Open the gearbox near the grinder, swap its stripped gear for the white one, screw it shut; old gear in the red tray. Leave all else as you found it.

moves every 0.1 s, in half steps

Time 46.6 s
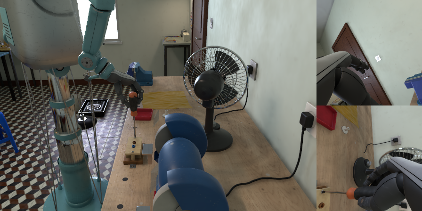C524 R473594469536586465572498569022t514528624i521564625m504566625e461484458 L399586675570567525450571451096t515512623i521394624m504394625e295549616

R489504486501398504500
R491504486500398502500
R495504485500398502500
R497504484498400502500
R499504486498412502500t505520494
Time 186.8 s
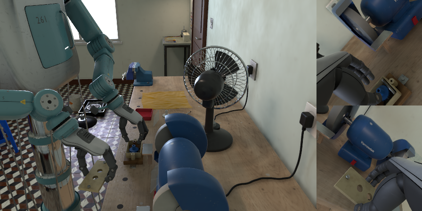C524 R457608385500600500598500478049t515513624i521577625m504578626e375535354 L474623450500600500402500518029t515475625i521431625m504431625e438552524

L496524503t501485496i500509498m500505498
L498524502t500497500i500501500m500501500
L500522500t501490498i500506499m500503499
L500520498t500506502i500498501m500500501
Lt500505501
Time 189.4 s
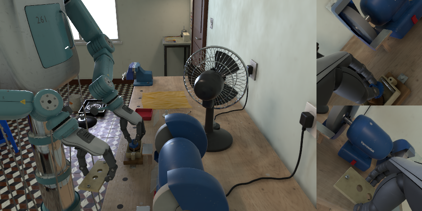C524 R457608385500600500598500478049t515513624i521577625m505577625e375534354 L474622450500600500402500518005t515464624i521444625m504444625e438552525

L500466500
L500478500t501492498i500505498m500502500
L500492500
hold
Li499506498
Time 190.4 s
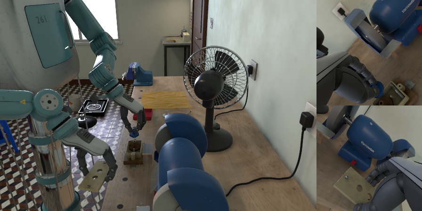C524 R457608385500600500598500478049t515513624i521577625m505577625e375534354 L476611451500600499401500516005t516464624i521444625m504444625e441550528

L573504520500488498500e524484497
L575540519501490496500e517488482
L564562514501492496500
L549572508503492495500
L530568506503494493500
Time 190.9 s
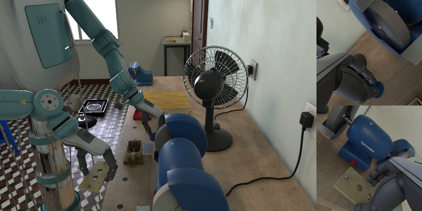C524 R457608385500600500598500478049t515513624i521577625m505577625e375535354 L494621455502600501400502507004t516464624i522444626m504444625e443548521

L515556501503496493500
L502546500e492496463
L498536500e500492471
L500526502
L502516500
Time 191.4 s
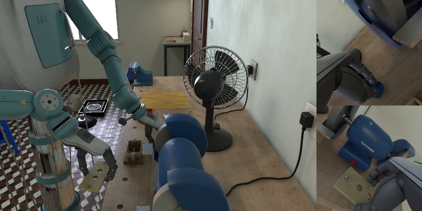C524 R457608385500600500598500478049t515513624i521577625m505577625e375534354 L496633456505600502400505505004t516464624i522444626m504444625e441547512

L500508498
hold
hold
Lt500493498i499505498m500502499
Lt500498500i500502500m500501500
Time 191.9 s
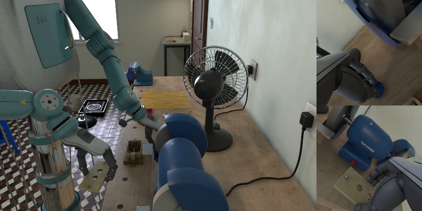C524 R457608385500600500598500478049t515513624i521577625m505577625e375534354 L496634456505600502400505505004t516464624i522444626m504444625e441547511

Lt500501500i500499500m500499500
Lt500501500i500499500m500498500
Lt500502500i500498500m500498500
Lt500502500i500498500m500497500
Lt500506500i500493500m500494500
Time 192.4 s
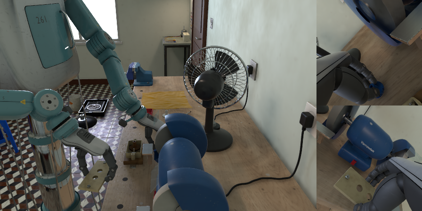C524 R457608385500600500598500478049t515513624i521577625m505577625e375534354 L496634456505600502400505505009t516466624i522442626m504442625e441547511

Lt500511500i500488499m500489500
Lt500509500m500490500
Li500494500
hold
hold
hold
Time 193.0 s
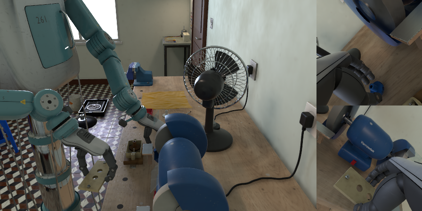C524 R457608385500600500598500478049t515513624i521577625m505577625e375534354 L496634456505600502400505505031t515476624i522430626m504431625e441547511

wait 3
L500496500
L500480500
L498460500
L484444503503496504500
L462436506503492505500
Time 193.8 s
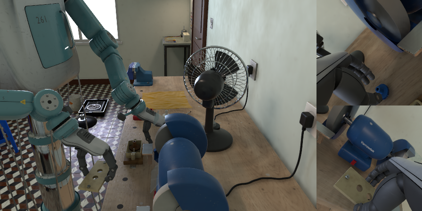C524 R457608385500600500598500478049t515513624i521577625m505577625e375534354 L496628456505600502400505505031t515476624i522430626m504430625e443547517

L434444505501492506500e501508547
L413460505499492506500e490514541
L415478503497494505500e482518530
L431494502495496503500e478518521
L462518502e481512508
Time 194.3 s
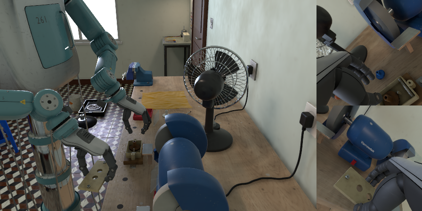C524 R457608385500600500598500478049t515513624i521577625m505577625e375535354 L477616457500600501400500498031t515476624i522430626m504430625e440551527

L486532501498500500500
L498526498
hold
hold
hold
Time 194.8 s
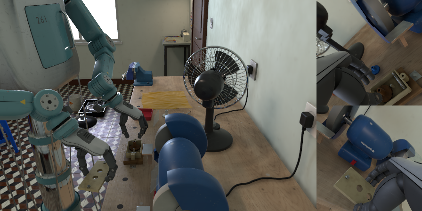C524 R457608385500600500598500478049t515513624i521577625m505577625e375535354 L474621457500600500400500498031t515476624i522430626m504430625e438552527

L500510502t500499500i500501500m500501500
L500520502t500495499i499504499
L500524500t500497500i500503500
L500524500
L500522498t500496500i500503500m500501500
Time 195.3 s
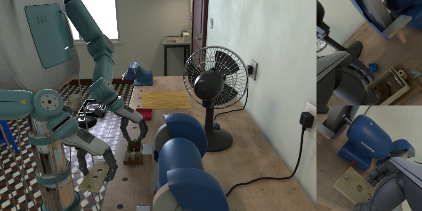C524 R457608385500600500598500478049t515513624i521577625m505577625e375535354 L474626457500600500400500498026t515473624i521433625m504431625e437553525

L500520500t500501500i500501500m500499500
L500512500t500497499i500503499m500501500
Lt500501500i500499500m500502500
hold
hold
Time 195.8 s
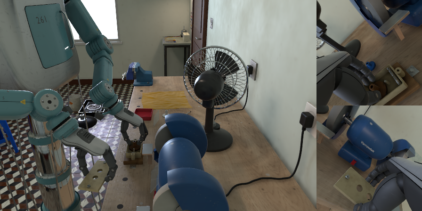C524 R457608385500600500598500478049t515513624i521577625m505577625e375535354 L474628457500600500400500498023t516472624i521434625m504433625e436553524

Lt500497500i500504500m500504500
Lm500504500
Li500505500m500504500
Lt499497500i500505500m500504500
Li500505500m500504500
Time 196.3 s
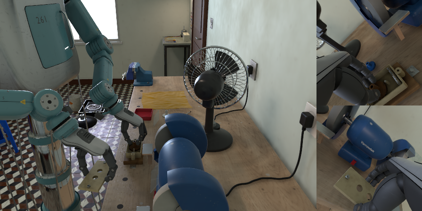C524 R457608385500600500598500478049t515513624i521577625m505577625e375535354 L474628457500600500400500498015t516469624i521440625m504438625e436553524

Lt500497500i500505500m500504500
Lt500497500i500505500m500504500
Lt500497500i500505500m500504500
Lt500497500i500501499m500504500
Lt500502500i500500499m500505500
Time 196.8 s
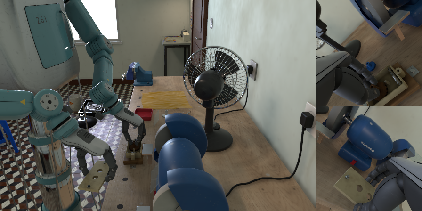C524 R457608385500600500598500478049t515513624i521577625m505577625e375535354 L474628457500600500400500498007t515466624i521444626m504444625e436553524

Lt500499500i500503499m499500500
Lt500495499i499506499m500500499
Lt501492498i499508498m500501498
Lt500495499i499505499
L498494500m500501500
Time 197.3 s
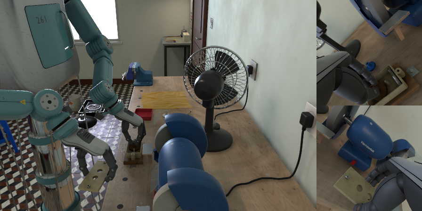C524 R457608385500600500598500478049t515513624i521577625m505577625e375535354 L474628457500600500400500498005t515465624i521446626m504444625e436553524

Rm499492497 L498484500t500495499i500505498m500501500
L500472502t501493498i500506498
L500464500m500502499
L500460500e515492511
L500460500e517490511
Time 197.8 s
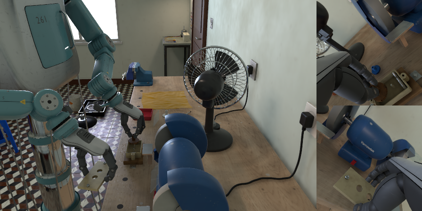C524 R457608385500600500598500478049t516512624i521576625m503576624e375534354 L474621457500600499400500498005t515465624i522447626m504444625e438552527

L500470500t502493498i499506498m500503499
Lt502491498i499507498
Li499507497
L502500500
Lt502491497i499507497m501503499
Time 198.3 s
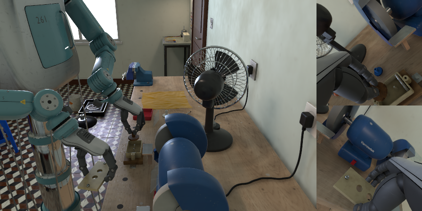C524 R457608385500600500598500478049t516512624i521576625m503576624e375534354 L474617457500600500400500498004t515465624i522447625m504444625e439551528

Rt500519498m501494499
L498496500t502490497
L498480502500498500500m500504498
L500462510500496500500
L504456538498492498500
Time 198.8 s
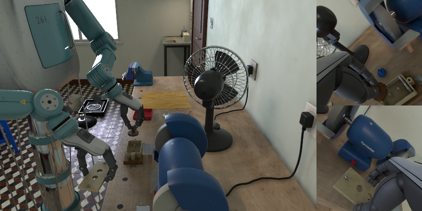C524 R457608385500600500598500478049t515513625i521576625m504577625e375534354 L474611459500600499400500496003t515464624i522447625m504445625e440551530

L506460568496490499500
L506474589496488499500e501490586
L506488599498490498500e498486590
L506502601500492498500e490484590
L506512599500492500500e483482585
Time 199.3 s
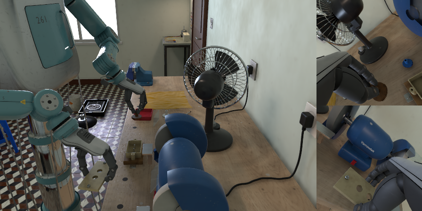C524 R457608385500600500598500478049t515513625i521576625m504577625e375535354 L476607481502600496401502487003t515464624i522447625m504445625e440548552

R500500500 L506522599500492500500e479480580
L506528599500492500500e479478576
L505530597500494500500e477476570
L505530597500494500500e476472564
L503528597502494500500e476468562
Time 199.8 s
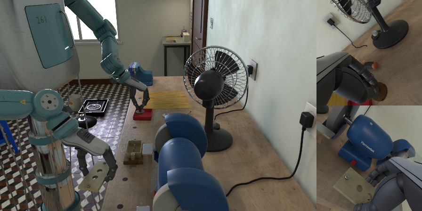C524 R457608385500600500598500478049t515513625i521576625m504577625e375535354 L477615510502600496402501480003t515464624i522447625m504445625e434542572

L502524600502494500500e477466558
L502518600502496500500
L501514598504496499500
L500516582504496501500i499508497
L500524559504496501500
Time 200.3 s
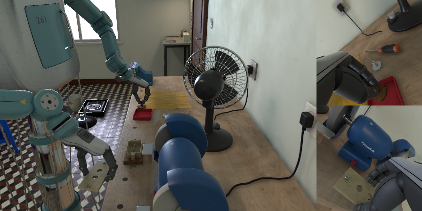C524 R457608385500600500598500478049t515513625i521576625m504577625e375535354 L478620535502600499403502476003t515464624i522447625m504445625e428533585

L500532531
L500534510
L500522500
hold
hold
hold
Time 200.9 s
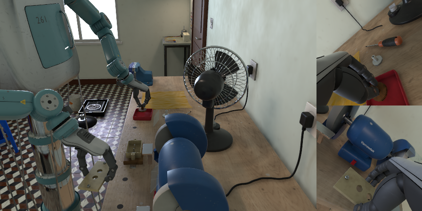C524 R457608385500600500598500478049t515513625i521576625m504577625e375535354 L478625537502600500403502476003t515464624i522448625m504445625e426535584

L504512499498500500500
L507522496496500499500
L505526497e506510489
L502526500
L500522500
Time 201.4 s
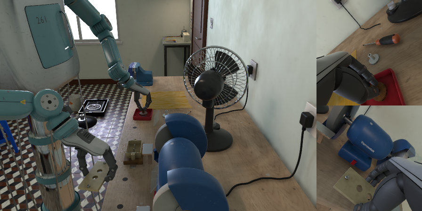C524 R457608385500600500598500478049t515513625i521576625m504577625e375535354 L479631537503600498403502476003t515464624i522448625m504445625e427537582

L500518500
hold
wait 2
Lt501493498i499505498m500502499
Lt500498500i500502500m500501500
Lt500501500i500499500m500499500
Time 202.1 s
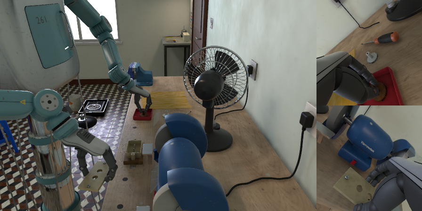C524 R457608385500600500598500478049t515513625i521576625m504577625e375535354 L479633536503600498403502476004t515465625i522447626m504444625e427538581

Lt500501500i500499500m500499500
Lt500502500i500498500m500498500
Lt500502500i500498500m500497500
Lt500506500i500493500m500493500
Lt500510500i500484499m500488500
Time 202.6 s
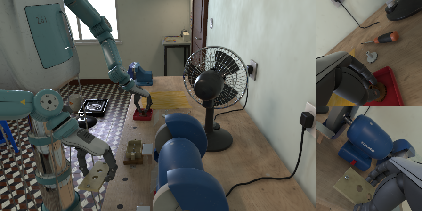C524 R457608385500600500598500478049t515513625i521576625m504577625e375535354 L479633537503600498403502476014t515469625i522442626m504439625e427538581

hold
Lt500505500i499490500
hold
hold
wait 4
L500496500
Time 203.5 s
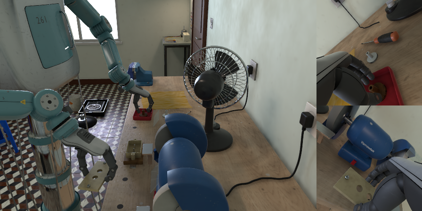C524 R457608385500600500598500478049t515513625i521576625m504577625e375535354 L479633537503600498403502476031t515476625i521430626m504431625e427538581

L500482500
L502464502
L512454500
L529456500
L557470499
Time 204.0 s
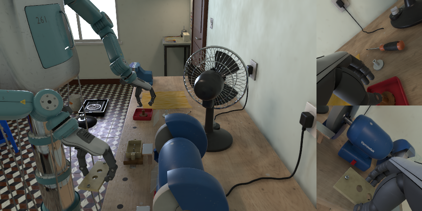C524 R457608385500600500598500478049t515513625i521576625m504577625e375535354 L483623537503600498403502476031t515476625i521430626m504431625e428534584

L582484500502500500500
L594488499502502502500e545496472
L592486500e547492472
L575496499500502502500
L553514497501504504500
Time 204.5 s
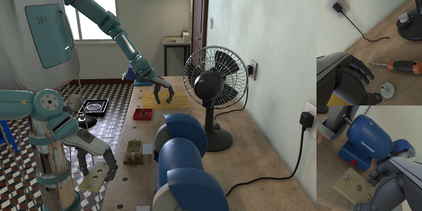C524 R457608385500600500598500478049t515513625i521576625m504577625e375535354 L505621536501600499403501477031t515476625i521430626m504431625e439533577

L526526499
L508532500
L500522500
hold
hold
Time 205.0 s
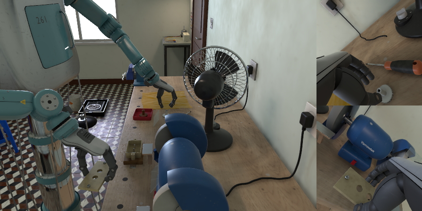C524 R457608385500600500598500478049t515513625i521576625m504577625e375535354 L507626536500600500402500478031t515476625i521430626m504431625e440536573

L498510502t500496500i500503500m501502500
L498522502t501496499i500502499m501500500
L498526500t501492499i500505499m500502500
L500524498t500499500i500501500m500499500
L500522500t500497500i500502500m500501500
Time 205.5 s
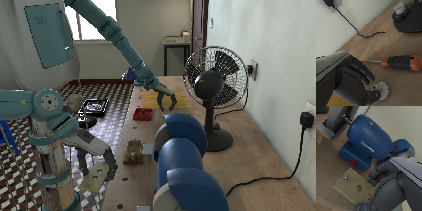C524 R457608385500600500598500478049t515513625i521576625m504577625e375535354 L507632536500600500402500478023t515471624i521433625m504432625e440538570

L500520500t500502500i500500501m500502500
Lt500499500i500501500m500501500
Lt500495499i500503500m500502500
Lt500501500i500501500
hold
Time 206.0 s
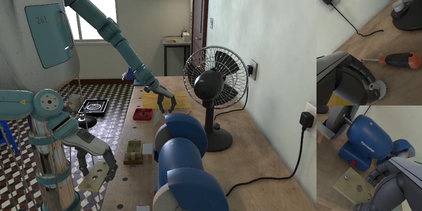C524 R457608385500600500598500478049t515513625i521576625m504577625e375535354 L507634536500600500402500478020t515469624i521435625m504434625e440540568

Lt500500501i500502500m500502500
Lt500497500i500505500m500504500
Lt500496500m500504500
Lt500496500i500505500m500505500
Lt500496500i500505500m500505500
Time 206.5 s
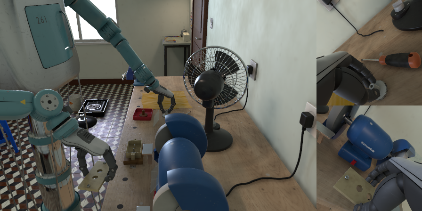C524 R457608385500600500598500478049t515513625i521576625m504577625e375535354 L507634536500600500402500478012t515467624i521441625m504439625e440540568

Li500505500m500505500
Lt500496500i500505500m500505500
Lt500501500i500501500m500505500
Rt502519497i500489499m499494499 Lm500505500
L500502500m500505500
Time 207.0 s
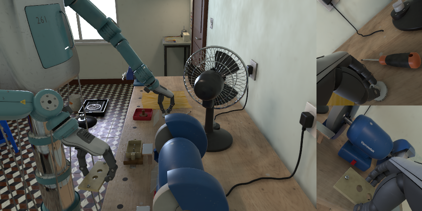C524 R457608385500600500598500478049t515513625i521577625m504577625e375535354 L507634536500600500402500478007t515467625i521443626m504445625e440540568

Lt500496499i500504499m500500499
Lt500491498i500506498m500500499
L500498498t500492498m500499499
L500490500i500504499
L500480500t500493498m500502499
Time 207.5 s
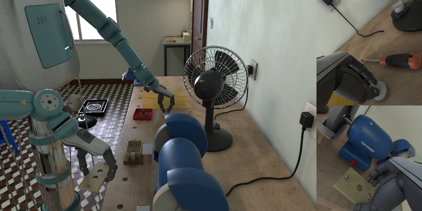C524 R457608385500600500598500478049t516513625i521577626m503577625e375535354 L507633536500600500402500478005t515465624i521445626m504445625e440539569

L500474500i499505498
Rt500518497i500488498 L500472500
L500472500t501493498e506480517
L500474502
L500484500
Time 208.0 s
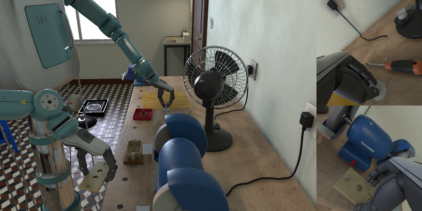C524 R457608385500600500598500478049t515513624i522577626m503577625e375535354 L507626536500600500402500478005t515465624i521445625m504445625e440535573

L500494500
hold
hold
L499480496
L495464487
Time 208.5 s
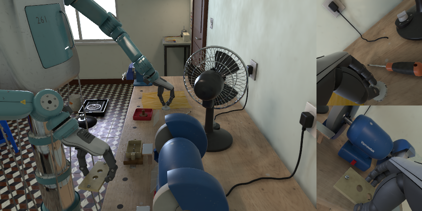C524 R457608385500600500598500478049t515513624i522577626m503577625e375535354 L507622536500600500402500478005t515465624i521445625m504445625e440534574

L487466458498502502500
L477480427496504503500
L469490406
L466494401498504500500e512524459
L466494401500506500500e513522454
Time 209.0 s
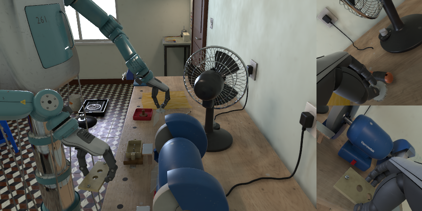C524 R457608385500600500598500478049t515513624i522577626m503577625e375535354 L500618514499600498402499481005t515465624i521445625m504445625e442537569

L466492403500506500500e510524451
L464490403498506500500e508526447
L462486404500506500500e507524445
L460484404500508500500e507522443
L459480406500508498500e505520442
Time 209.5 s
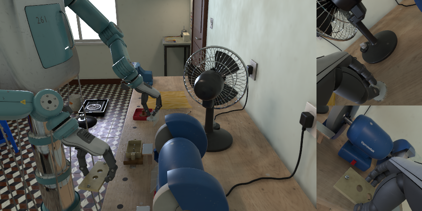C524 R457608385500600500598500478049t515513624i522577626m503577625e375535354 L489614488499600498401499488005t515465624i521445625m504445625e444543555

L457480407500508498500e504518438
L457480407502508498500e501518433
L455484407502510498500e498516429
L455490409502510498500e496514429
L459504421502512498500e493512434
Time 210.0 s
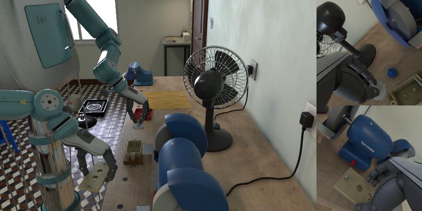C524 R457608385500600500598500478049t515513624i522577626m503577625e375535354 L477610463502600499400502496005t515465624i521445625m504445625e444548537

L466516435501514496500
Ri499488498m501493499 L480530463
L494534489
L500524500500500500500
hold
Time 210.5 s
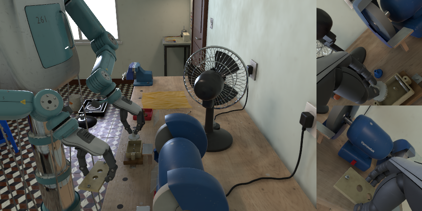C524 R457608385500600500598500478049t515513624i521577626m504577626e375535354 L474617457503600500400503501005t515465624i521445625m504445625e441550528

hold
hold
L500514502
L500528502500502500500
L498530500
L498524500
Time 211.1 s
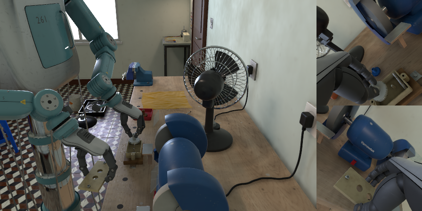C524 R457608385500600500598500478049t515513624i521577626m504577626e375535354 L474621457503600500400503502005t515465624i521445625m504445625e439551528

L500520498
L500516500
L500514500
L500516500
L500520500
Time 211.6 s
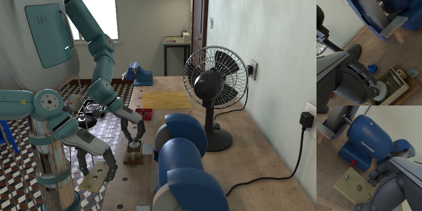C524 R457608385500600500598500478049t515513624i521577626m504577626e375535354 L474626457503600500400503502005t515465624i521445625m504445625e438552526

L500520500e500500490
L500512500
hold
hold
Lt501495499i500504499
Lt500498500i500501500m500501500
